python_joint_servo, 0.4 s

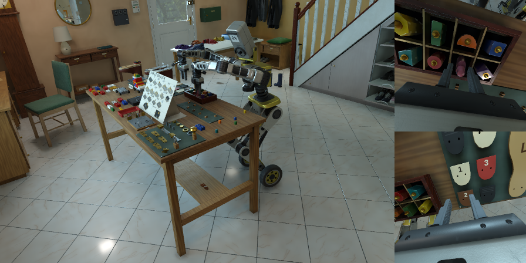R joints 122 70 -108 94 -78 102 12, 421 -400 921, -1 0 -100, 19 -98 0, 42. L joints 112 -14 -103 66 -63 83 -92, 400 -144 871, 0 0 -100, -19 98 0, 34. Torso joints 254. Base. Camera 1158 1874 1609, -30 -84 -45, -92 37 -8
right.servo_j([2.137, 1.213, -1.888, 1.633, -1.359, 1.779, 0.216])
right.gripper.move(0.042)
left.servo_j([1.950, -0.250, -1.799, 1.158, -1.102, 1.445, -1.612])
left.gripper.move(0.034)
torso.move(0.254)
base.move(0.000, 0.000, 0.000)

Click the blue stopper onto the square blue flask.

left.servo_j([2.025, -0.118, -1.745, 1.295, -1.074, 1.495, -1.594])
